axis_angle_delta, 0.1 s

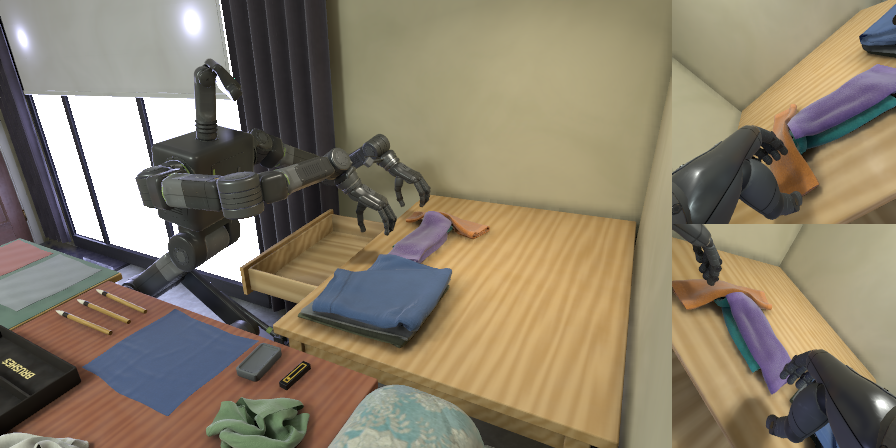R 576 56 871, 0 -1 -100, 96 28 0, 53, tips 15 13 124, 21 81 125, 4 81 126, -12 82 122, -28 84 110. L 597 327 850, 16 -2 -99, -98 9 -16, 55, tips 15 -12 124, 21 -82 125, 4 -82 126, -13 -82 122, -27 -84 110. Base. Camera 1047 -1056 1413, -43 81 -40, 89 45 -7

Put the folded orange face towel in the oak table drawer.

right position: 2.1 3.2 -1.4; rotation: 0.25 -0.81 -0.52 4.8; gripper: 5.9; thumb: 0.0 -0.4 0.0; index: 0.0 0.4 0.0; middle: 0.0 0.3 0.0; ring: 0.0 0.4 0.0; little: 0.0 0.2 0.0
left position: 0.1 0.5 -0.7; rotation: 0.19 0.36 -0.91 0.9; gripper: 5.0; thumb: 0.0 -0.4 0.0; index: 0.0 0.2 0.0; middle: 0.0 0.2 0.0; ring: 0.0 0.0 0.0; little: 0.0 0.0 0.0
base: 0.0 0.0 0.0
